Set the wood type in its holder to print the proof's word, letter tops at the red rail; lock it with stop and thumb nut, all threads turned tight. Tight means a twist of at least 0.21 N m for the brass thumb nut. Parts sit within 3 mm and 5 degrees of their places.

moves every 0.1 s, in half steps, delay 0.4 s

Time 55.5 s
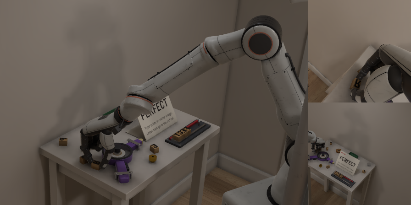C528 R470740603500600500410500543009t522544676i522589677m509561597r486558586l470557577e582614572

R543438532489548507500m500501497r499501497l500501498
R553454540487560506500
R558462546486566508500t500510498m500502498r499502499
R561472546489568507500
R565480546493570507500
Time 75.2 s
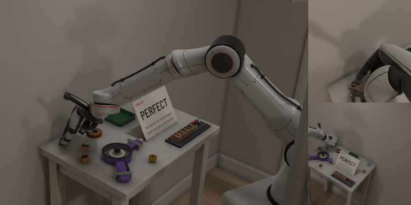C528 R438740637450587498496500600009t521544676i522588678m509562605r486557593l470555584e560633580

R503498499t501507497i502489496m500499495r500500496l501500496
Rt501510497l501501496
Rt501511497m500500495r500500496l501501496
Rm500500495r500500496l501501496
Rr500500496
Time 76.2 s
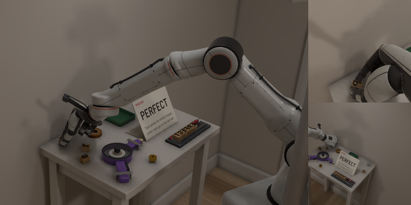C528 R437741637450587498496500600004t521547676i523583678m509562596r486557586l470557577e559633580

Rm500501497r499502498l500501498
R504488498501496503500
R507470497504486505500m500502498r500502499l500501499
R511460493506472506500
R512466489505456508500
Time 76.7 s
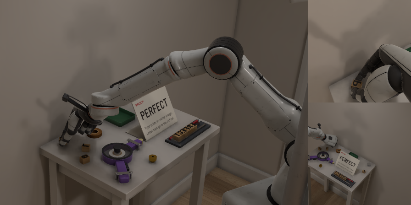C528 R437740637450587498496500600005t521547676i522583677m509562591r486559581l469559573e559633580

R513480487503448507500
R514490485501446506500
R515496484499440502500
R515502481497434498500
R513508482496432495500
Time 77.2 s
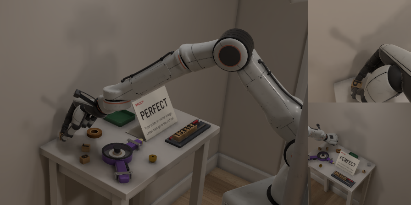C528 R439733634448585486466495594006t521547676i522583677m510564589r486561580l469560572e567626583

R511520486496438491500
R509522489496450491500
R506514494499474494500
hold
hold
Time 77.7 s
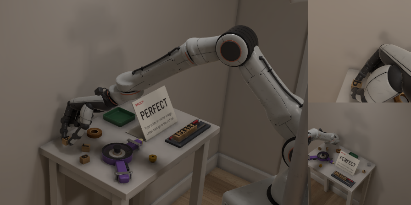C528 R442736628469586460420498560006t521547676i522583677m510564589r486561580l469560572e568630593

hold
R503500499
R503504499
R503508499
R502508501
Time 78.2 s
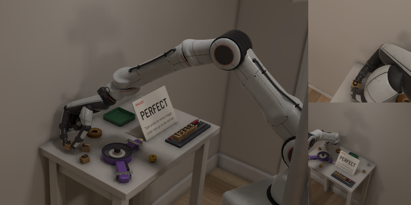C528 R443738627476587457414501550006t521547676i522583677m510564589r486561580l469560572e567633596

R503508499
R503508499
R501508498
R501508498
R503508499
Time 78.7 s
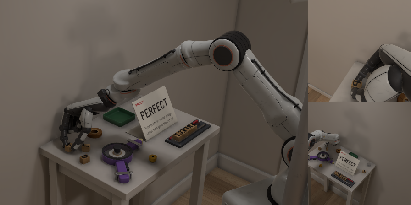C528 R443740627476587457414501550006t521547676i522583677m510564589r486561580l469560572e566634596

hold
R503496499
hold
R501498498
hold
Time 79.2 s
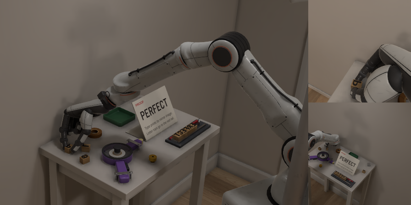C528 R443742628475587457414501550005t522547676i523583677m510564589r486561580l469560572e565635597

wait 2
R504498498t501505499i501496499
R504500498t500499500i500499500
Ri500501500
R503498499t500498500i500501500
R503496499t500498500i500502500
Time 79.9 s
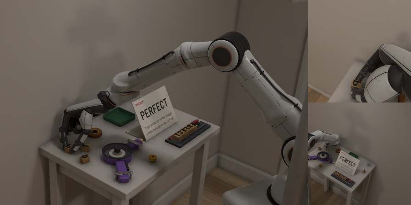C528 R443742627476587457414501550006t522547676i523583677m510564589r486561580l469560572e565635597

R503490499t500497500i500503500
R503478499t500491500i499511500m500497504r500499502l501498504
R501466498500502500500t500486500i499516500m500499505r500497509l500498504
R502456497505516503500t500485500i499517500m499498511l501497508
R506454494512530508500t500491500r500499504l500499505
R508462491518540509500m499500509r500500503l500500504
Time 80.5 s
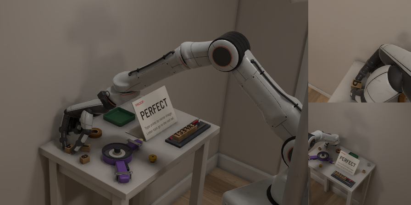C528 R443741627476587457414501550011t522543676i523587678m510564589r486561580l469560572e566634596

R506472490522546507500m500500506r500500503l501500502
R505482489522544502500m500500503l501500502
R506488490520538498500m500500502r500500503l501500502
R507496493518534495500r500500503l500500502
R505496492515538491500
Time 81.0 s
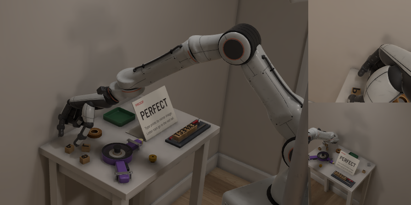C528 R443731627462588472428491569035t522527676i522606678m508562602r486558589l469557581e573623585

R502494489515544491500l500499501
R501496491514544490500l501499501
R501498491510546488500
R500498493503550488500
R499498494499550490500
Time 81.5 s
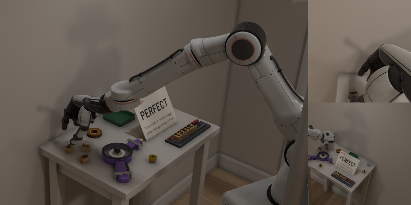C528 R444727627459591502458479589035t522527676i522606678m509562605r486558593l469557584e571622574

R498500496495548490500
R498502496489546491500
R499504497487542494500
R500506500483540496500
R502508501479538499500
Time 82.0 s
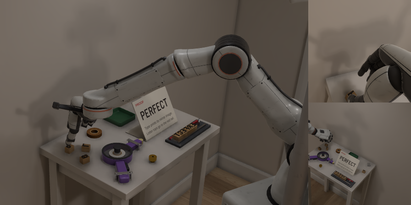C528 R444727626473594521500478598035t522527676i522606678m509562605r486558594l470556584e558632569

R502510504479534499500
R502512504482526498500
R502514501486518500500
R503508499
hold
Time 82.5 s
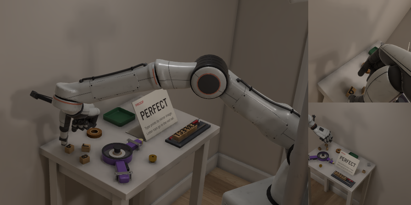C528 R444729625483598514537493593035t522527676i522606678m509562605r486558594l470556584e547648571

R503496499500500500500
hold
hold
hold
R504512500500502500500t500501500
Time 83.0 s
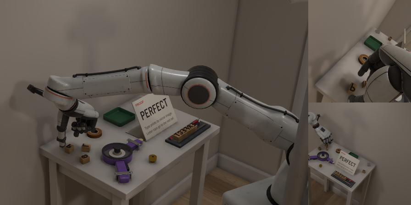C528 R444731625484598508547500588035t522527676i522606678m509562605r486558594l470556584e544653573

R507526500t500506500i500494500
R506534502500502500500t500511500i500489500
R502530501t500511500i500489500
R501522503t500510500i500489500
R502514501t499509500i500489500
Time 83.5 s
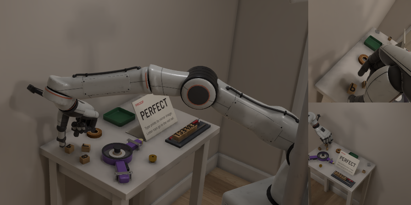C528 R445733625485599508548500588035t522528676i522606678m509562605r486558594l470556584e544655573

Rt500505500i500494500
Ri500496499m500500499r500500499l500500499
Rt501505498i501494497m500500496r500500496l500500497
Rt501509497i501490497m500500495l501500496
Ri501492498m500500495r500500496l501501496
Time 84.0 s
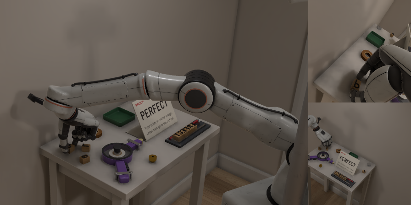C528 R445740626485599508548500588011t521543676i522590678m509562605r486558594l470556584e543657574

Rt501510498i501492498m500500495r500500496l501501496
R503494499i501491498m500500496r500500496
R516474501501502503500m500500496r500501496l500501497
R534454503498506506500m500500496r500501496l500501497
R555446507497512508500
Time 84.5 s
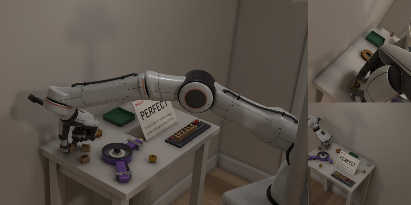C528 R445740626485599508548500588010t522544676i522588677m509562600r486557589l470556580e543657574

R573454508497516508500m500500496r499501496l500501497
R588464511496520510500m500500496l500501497
R597470514496524510500
R612474521495530508500m500501497r500502498l500501499
R617476525494534510500
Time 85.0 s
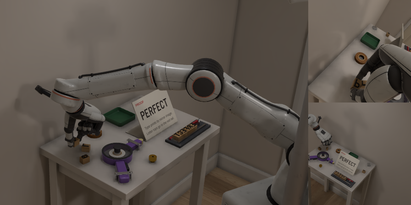C528 R455731627480598509555504584010t522544676i522588678m509562593r486558583l470558575e552640574

R624480529496540510500
R627484531497542508500
R624488536496546507500
R622490542495550504500
R619494544496552500500
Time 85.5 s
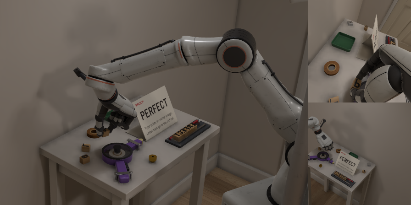C528 R481725633471595511572514567010t522544676i522588678m509563589r486560580l469559572e573620575

R616496548496554495500
R611500556495554492500
R608502561495558490500
R605506569492562486500
R599508575491564485500
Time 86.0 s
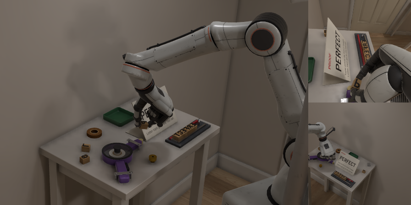C528 R514722644472594521593521529010t522544676i522588678m509563589r486560580l469559572e588612578

R592514582486566484500
R587520583484566485500
R568526569484554488500
R546526551489538491500
R522516526496520495500
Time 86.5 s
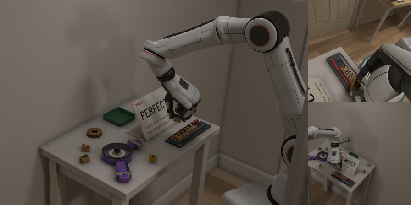C528 R544724662494597524595512473010t522544676i522588678m509563589r486560580l469559572e586618594

R508506510
hold
hold
hold
hold
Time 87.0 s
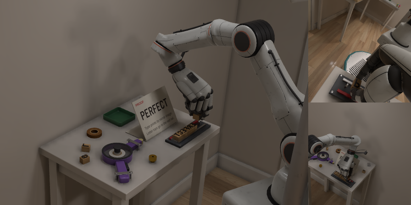C528 R557729675509599513579501439010t522544676i522588678m509563589r486560580l469559572e584629609

hold
R500500500
hold
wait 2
R503500499499502502500
R503504499499504502500
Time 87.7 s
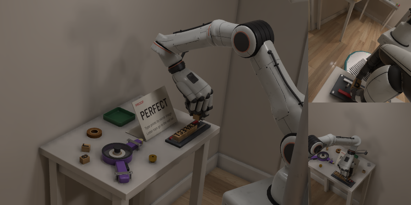C528 R557729675509599514579501439010t522544676i522588678m509563589r486560580l469559572e583629609

R503506499499504502500
R501508498
R501508498500502500500
R501510498
R501510498
R503510499
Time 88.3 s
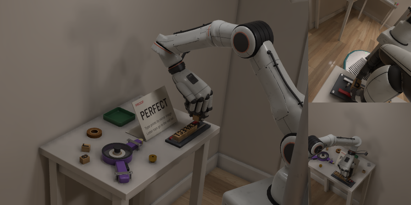C528 R557731675509599513578501437010t522544676i522588678m509563589r486560580l469559572e583630610

R501508498t500509497m500501500r499501499
R500508496
R499508494
R499510494
R499510494
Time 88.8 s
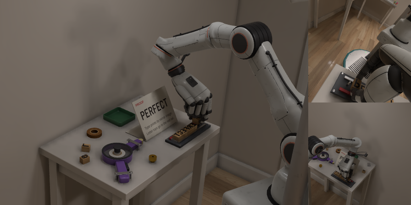C528 R557734675509599512578501437010t522544676i522588678m509563589r486560580l469559572e583631611

R500508496
R499508497
R499508497
R501498498
hold
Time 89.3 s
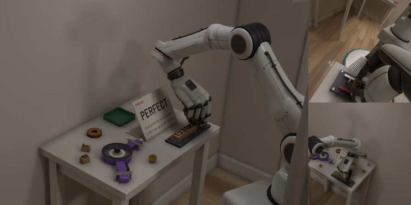C528 R556737674509599512578501437011t521544676i522588678m509564589r485561579l469560572e582631611

hold
hold
hold
hold
R501500498t500507499i501493498
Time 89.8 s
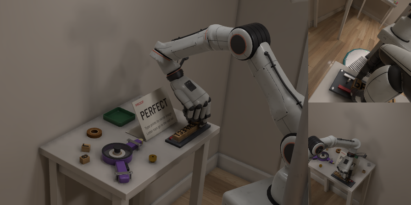C528 R556737674509599512578501437011t521544676i522588678m509564589r485561579l469560572e582631611

Rt500502500i500498500
Rt500499500i500501500
Ri500502500
R503496499t500499500i500502500
R503490499t500498500i500502500
R503478499t500494500i499506500m500499502r500499502l500499502
R503472499t500489500i499511500m500500503l500500504
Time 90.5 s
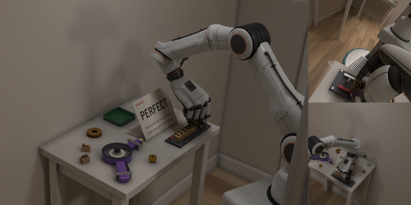C528 R556737673509599512578501437013t521542676i522590678m509564589r485561579l469560572e582631611

R500478500i500510500m500498510r500497508l501498505
Ri500506500m500499508r500498505l502497508
Rm500500509r501496506l501498505
Rt501499501i500501500m500500508r501498505l500500504
R503492499t501497501i500503500m500499505l500500502
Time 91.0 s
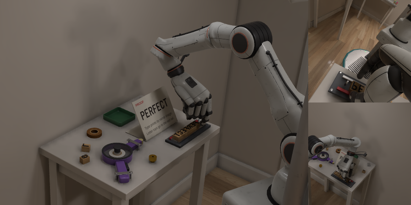C528 R556732673508599513578501437028t521532676i521600678m509563593r485559583l468559576e583630610

R502464501505496503500t501497500i500503500m499500503r500500503l501499503
R497430505513488506500t500497500r500501502l501499502
R484404514520474506500m500500501r499501502
R474398526523458501500l500500501
R464412539524446496500r500501501
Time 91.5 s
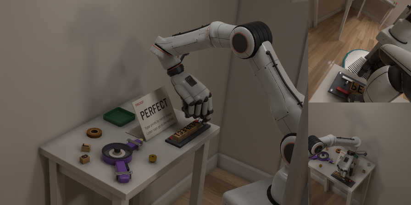C528 R556730674508599514578503438033t522529677i522605678m509562604r486556591l469556583e584628609

R458432547520438494500
R455450552514434492500
R455462557510432492500
R455474557507432493500
R455482557503432495500
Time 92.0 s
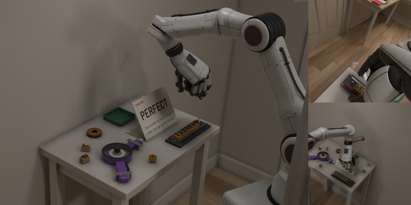C528 R546704685495594534598511483036t521527677i522606678m509562605r486557593l469556585e588618596

R455490557500432496500
R456498558498432496500
R458506559498432499500
R458512559499430502500
R459522557501430503500
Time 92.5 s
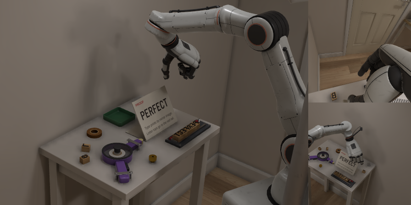C528 R534699699482594528592505540036t521527677i522606678m509562605r486557593l469556585e589616594

R458530559504430505500
R457546556507434507500
R458562554512436508500
R463584550514444509500
R472598544514456509500
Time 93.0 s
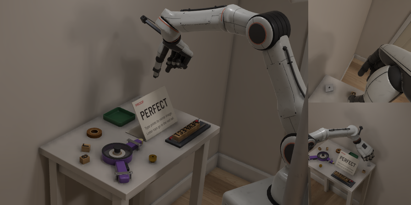C528 R519706715471595508543506590036t521527677i522606678m509562605r486557593l469556585e591618600

R485596528508474505500
R494580513502488504500
R501548506
R503516502
hold
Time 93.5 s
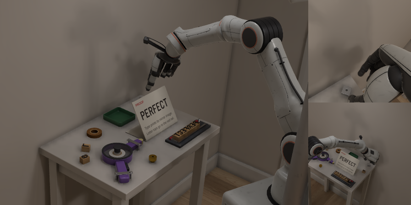C528 R510727725467594501504500600036t521527677i522606678m509562605r486557593l469556585e589628612

hold
hold
hold
R501500498
hold
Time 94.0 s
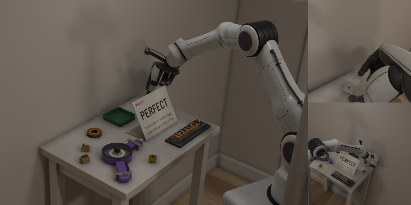C528 R510733726465594501502500600036t521527677i522606678m509562605r486557593l469556585e588630615

R501500498
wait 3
R494510498t500506500i500495500
R485524498500498500500t500512500i500489500
R482532495t500512500i500488500
R485528498t500511500i500488500
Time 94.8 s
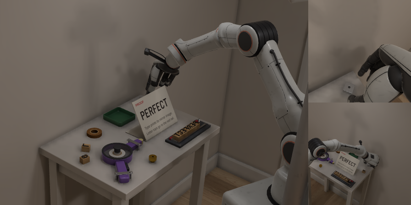C528 R510734726465594501502500600036t521527677i522606678m509562605r486557593l469556585e588630615

R491522499t500510500i500489500
R497512501t500501499i500497499
R500504500t500506498i501493498m500500498r499500498l501500498
R501502498t501511496i502489496m500499495r500500496l501501496
Rt501514497i502487497r500500496
